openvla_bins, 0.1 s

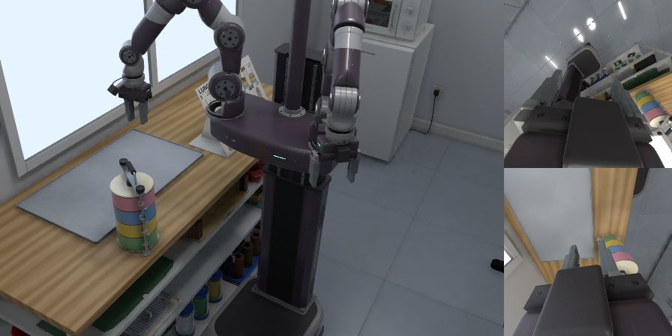R -374 -163 1722, -3 84 55, 92 24 -31, 39. L 208 27 1373, -4 83 56, -97 10 -22, 94. Base. Camera 1174, 4 -83 -56

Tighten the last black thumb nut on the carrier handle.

127 126 131 127 129 130 105 128 128 128 128 128 128 255 128 128 128
